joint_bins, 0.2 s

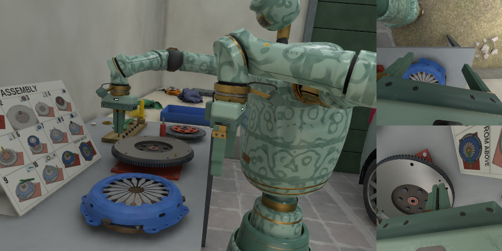R joints 104 18 -101 71 128 -99 20, 584 -104 121, 0 1 -100, 88 -47 -1, 4. L joints 118 81 -100 126 137 -117 54, 379 364 189, 0 0 -100, 51 86 0, 110. Torso joints 285. Base. Camera 589 902 386, -23 -95 -23, -97 22 9

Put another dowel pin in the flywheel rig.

129 127 121 127 128 136 124 0 128 128 128 128 127 129 127 255 128 128 128 128
